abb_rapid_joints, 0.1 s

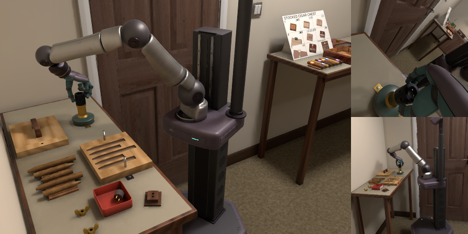R joints 25 40 -36 71 -6 99 128, 320 -394 118, 0 0 -100, -99 13 0, 46, tips 15 16 125, 24 77 125, 6 77 125, -10 43 57, -22 41 51. Torso joints 609. Base. Camera 1079 676 674, -71 -53 -47, -59 80 -1
MoveAbsJ [25.4,40.4,-36.1,70.7,-5.9,99.0,128.4], vmax, fine, tool0;
g_MoveTo 46.3;
Set_thumb [15.0,16.0,124.6];
Set_index [23.8,77.2,125.5];
Set_middle [5.5,77.3,125.1];
Set_ring [-10.1,42.6,56.8];
Set_little [-22.2,41.2,51.4];
Set_torso [609.1];
Set_base [0.0,0.0,0.0];

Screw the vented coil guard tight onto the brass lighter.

MoveAbsJ [20.7,30.9,-32.3,83.9,-19.9,80.6,110.7], vmax, fine, tool0;
g_MoveTo 50.2;
Set_thumb [15.1,13.5,124.6];
Set_index [23.8,79.3,125.5];
Set_middle [6.5,78.9,125.0];
Set_ring [-10.1,40.1,62.4];
Set_little [-21.1,39.1,56.1];
Set_base [0.0,0.1,0.0];
